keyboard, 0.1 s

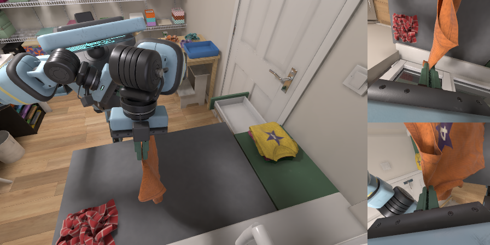R -160 356 453, 76 63 18, -61 78 -15, 3. L -101 354 229, -10 97 -21, 96 14 23, 3. Base. Camera 1553, 0 73 69, 100 0 0

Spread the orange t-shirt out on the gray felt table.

R> z3 L> z2 B 0 3 0.0
